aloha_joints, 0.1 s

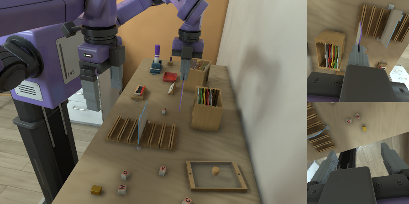R joints 152 62 59 124 -14 -118 97, 361 -224 340, 0 0 -100, 0 -100 0, 94. L joints 126 27 68 95 -28 -101 10, 485 75 279, -1 0 -100, -99 -15 1, 2. Torso joints 746. Base. Camera 597 -599 593, -26 80 -53, 94 33 4
[2.191, 0.467, 1.182, 1.653, -0.480, -1.758, 0.166, 0.02, 2.647, 1.074, 1.030, 2.169, -0.247, -2.067, 1.690, 1.00, 0.746, 0.000, 0.000, 0.000]

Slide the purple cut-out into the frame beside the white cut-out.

[2.150, 0.530, 1.159, 1.527, -0.498, -1.828, 0.032, 0.00, 2.647, 1.075, 1.029, 2.170, -0.247, -2.067, 1.691, 1.00, 0.746, 0.000, 0.000, 0.000]
